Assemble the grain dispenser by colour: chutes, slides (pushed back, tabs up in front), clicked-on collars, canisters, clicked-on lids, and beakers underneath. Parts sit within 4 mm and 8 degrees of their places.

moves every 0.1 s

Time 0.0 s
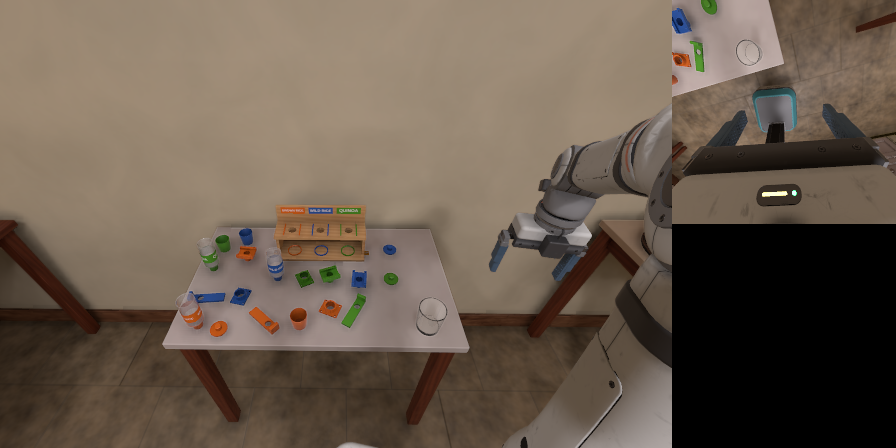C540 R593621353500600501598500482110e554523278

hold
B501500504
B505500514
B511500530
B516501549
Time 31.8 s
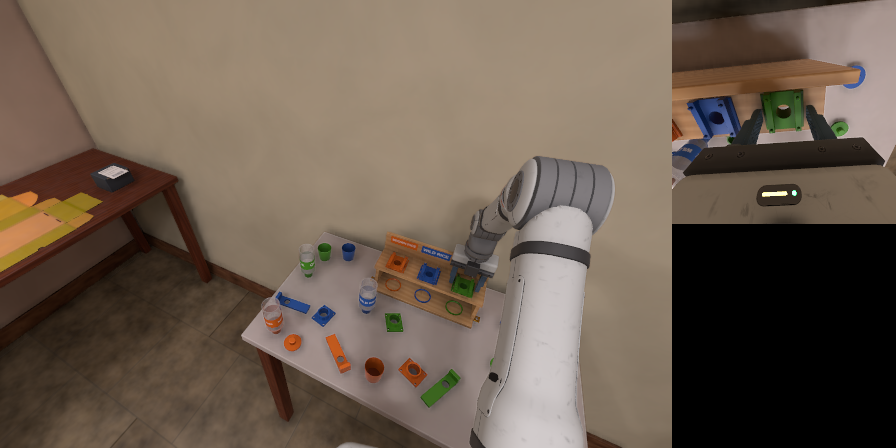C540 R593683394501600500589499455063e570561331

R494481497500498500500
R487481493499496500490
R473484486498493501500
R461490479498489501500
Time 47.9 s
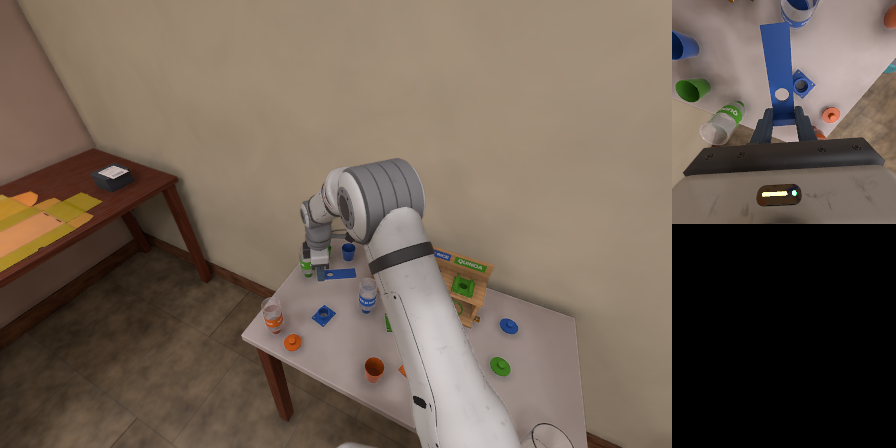C540 R489678399500600500513500401030e512562331

R552484494500480499500
R552486495500480499500
R552487495499481499500
R551489495499481500500
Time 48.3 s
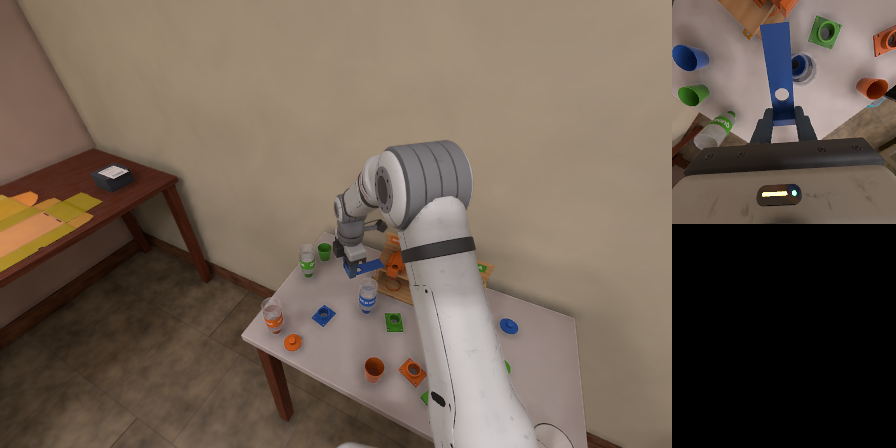C540 R510672397501600500539500408030e524554328

R551491494500480500500
R551493494500480499500
R552494494500480499500
R551496494500481499500
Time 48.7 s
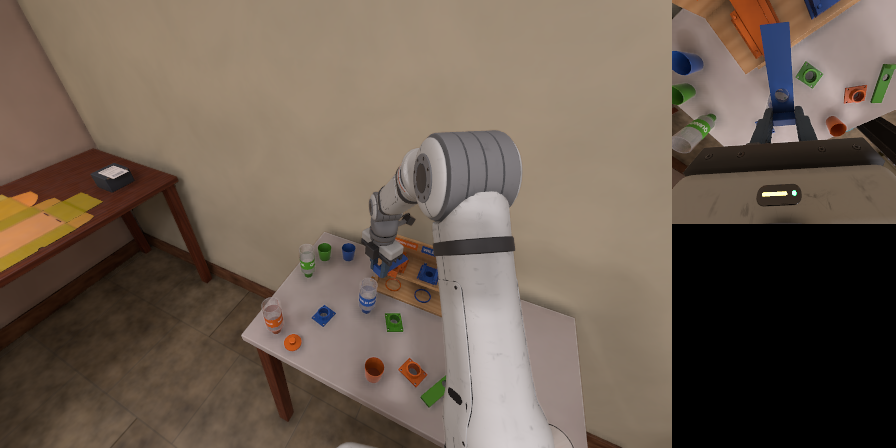C540 R528670395501600501560500420030e535549326

R551498494500481500500
R551501494500480500500
R551505494500480500500
R548510495500482499500
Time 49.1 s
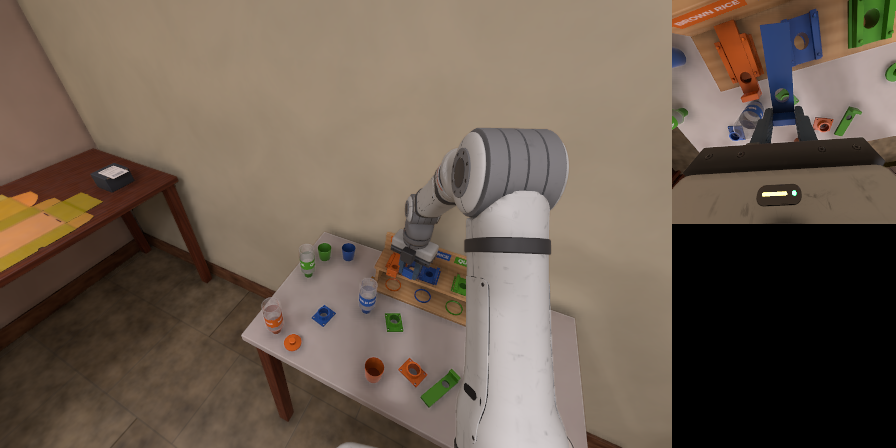C540 R551670392501600501582500442030e545548324

R542514495500484499500
R530516497500488500500
R518515498501493500500
R507511499
